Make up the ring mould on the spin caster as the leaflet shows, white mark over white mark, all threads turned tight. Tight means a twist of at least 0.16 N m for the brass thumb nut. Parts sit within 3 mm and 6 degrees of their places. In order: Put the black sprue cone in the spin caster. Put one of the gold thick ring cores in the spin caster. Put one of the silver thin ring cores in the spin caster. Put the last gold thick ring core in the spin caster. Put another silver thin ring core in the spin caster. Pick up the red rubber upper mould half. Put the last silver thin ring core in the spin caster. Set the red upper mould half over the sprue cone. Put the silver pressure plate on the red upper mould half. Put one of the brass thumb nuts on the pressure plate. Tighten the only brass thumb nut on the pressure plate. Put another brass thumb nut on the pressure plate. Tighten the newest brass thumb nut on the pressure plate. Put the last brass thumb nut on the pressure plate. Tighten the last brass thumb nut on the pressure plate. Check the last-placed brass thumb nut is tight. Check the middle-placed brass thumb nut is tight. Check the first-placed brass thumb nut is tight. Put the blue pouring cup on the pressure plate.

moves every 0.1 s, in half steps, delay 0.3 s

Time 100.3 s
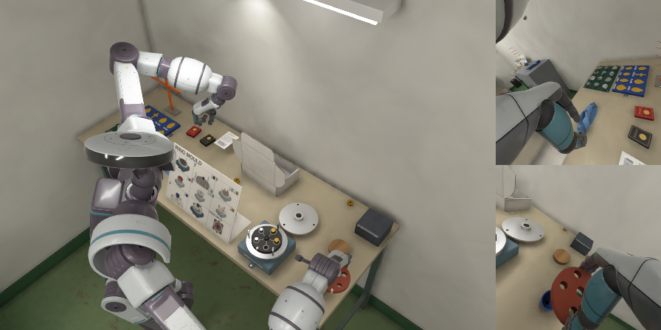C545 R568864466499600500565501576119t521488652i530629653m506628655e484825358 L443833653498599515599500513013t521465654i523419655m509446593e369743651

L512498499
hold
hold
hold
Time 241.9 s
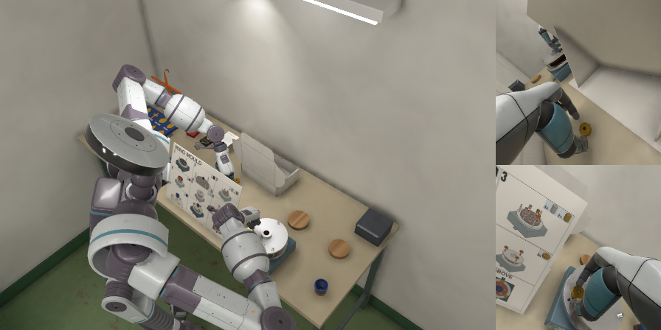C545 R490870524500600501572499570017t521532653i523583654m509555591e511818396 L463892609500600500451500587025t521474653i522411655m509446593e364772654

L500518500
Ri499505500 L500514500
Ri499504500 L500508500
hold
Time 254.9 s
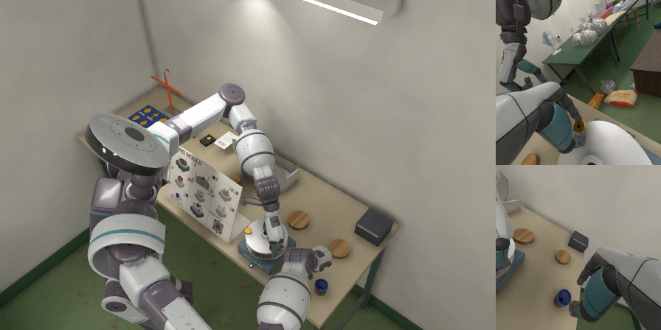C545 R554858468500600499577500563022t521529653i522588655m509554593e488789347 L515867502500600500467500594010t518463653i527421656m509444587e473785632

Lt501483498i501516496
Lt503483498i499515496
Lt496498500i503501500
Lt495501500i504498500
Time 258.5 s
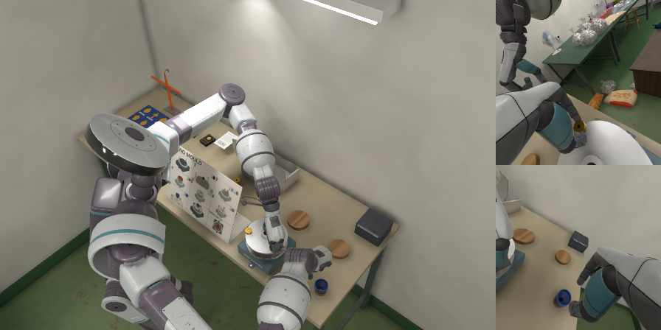C545 R554858468500600499577500563022t521529653i522588655m509554593e488789347 L515867502500600500467500594011t521463653i523420655m509444587e473785632

L500502500t496483497i505515496
Lt497482497i504516496
Lt499482497i502516496
Lt501483498i500516496
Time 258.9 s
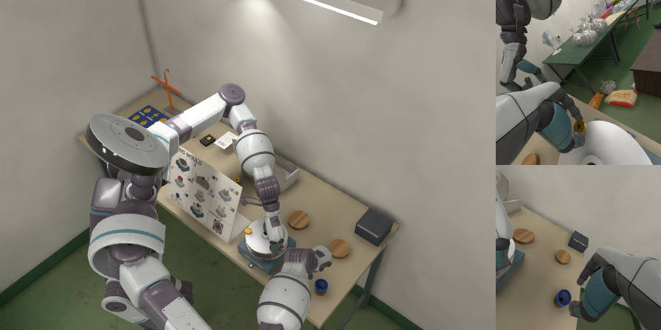C545 R554858468500600499577500563022t521529653i522588655m509554593e488789347 L515867502500600500467500594009t515463653i530421656m509444587e473785632

Lt497496500i503504500
Lt496499500i503501500
Lt496501500i504499500
Lt499503500i501496500
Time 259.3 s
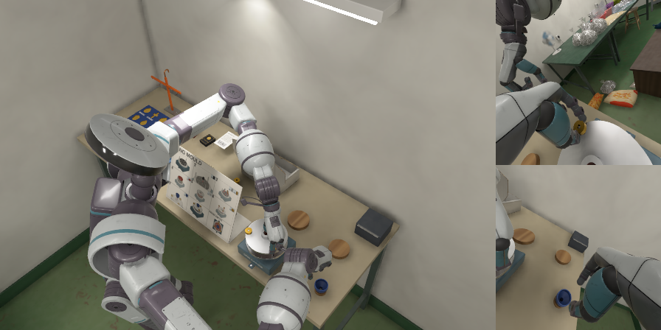C545 R554858468500600499577500563022t521529653i522588655m509554593e488789347 L515867502500600500467500594001t506457653i538426655m509444587e473785632

Lt506507500i495493500
Lt514509500i488491500
Lt517508500i485493500
Lt512503499i488498499
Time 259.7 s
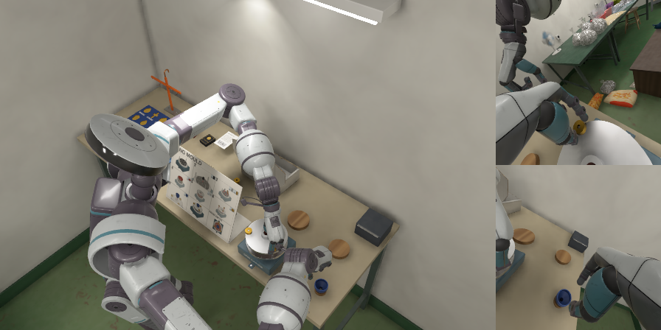C545 R554858468500600499577500563022t521529653i522588655m509554593e488789347 L515867502500600500467500594004t503459653i541424656m509444587e473785632

Lt506495499i494506499
Lt503488498i499512498
Lt502486497i501514497
Lt499487497i502514497
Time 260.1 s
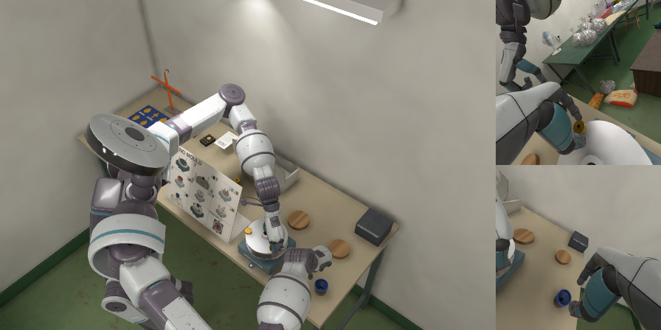C545 R554858468500600499577500563022t521529653i522588655m509554593e488789347 L515867502500600500467500594015t521466653i524417655m509444587e473785632

Lt498487497i503513497
Lt497486497i505514497
Lt496485497i506514496
Lt496484497i506515496
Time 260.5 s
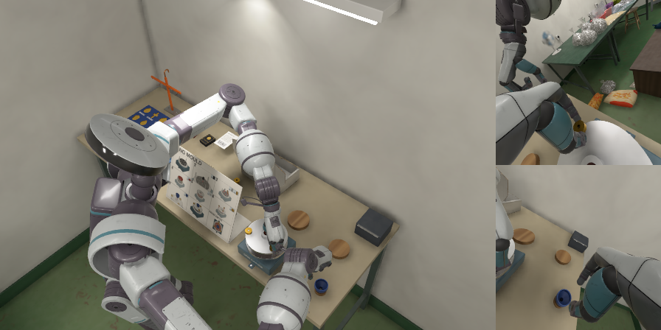C545 R554858468500600499577500563022t521529653i522588655m509554593e488789347 L515867501500600500467500594011t521464653i523420655m509444587e473785632

Lt497483497i505516496
Lt499482497i503516496
Lt500483498i500516496
Lt502483498i498515496
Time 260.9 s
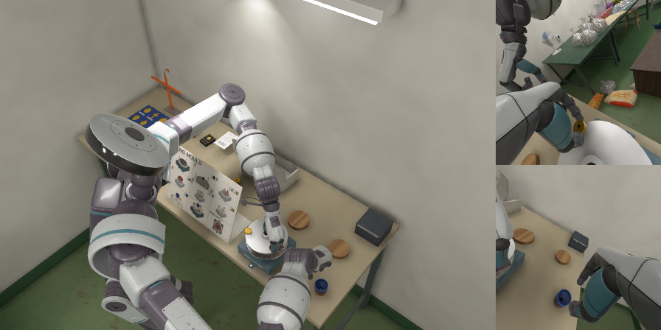C545 R554858468500600499577500563022t521529653i522588655m509554593e488789347 L515867502500600500467500594008t513462653i532422656m509444587e473785632

Lt497497500i503502500
Lt496501500i505499500
Lt497502500i503498500
Lt503506500i498494500
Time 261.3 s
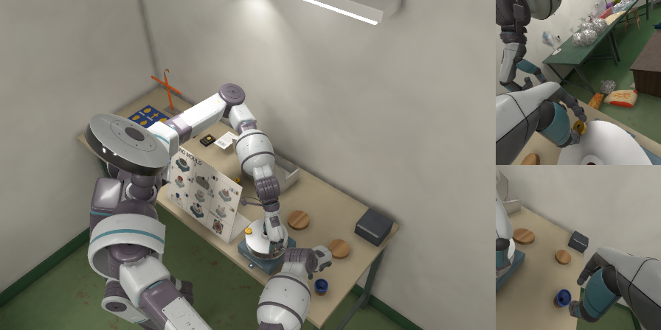C545 R554858468500600499577500563022t521529653i522588655m509554593e488789347 L515867502500600500467500594001t506457653i538427656m509444587e473785632

Lt511508500i490491500
Lt516509500i484492500
Lt514505499i486496499
Lt509499499i492503499
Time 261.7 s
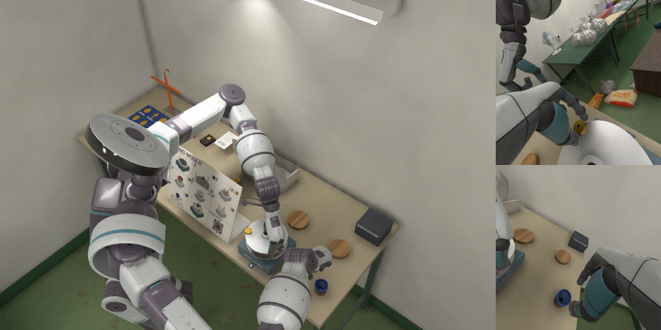C545 R554858468500600499577500563022t521529653i522588655m509554593e488789347 L515867502500600500467500594007t505460653i539422656m509444587e473785632

Lt504491498i498510498
Lt502486498i501514498
Lt499486497i502514497
Lt498487497i503513497
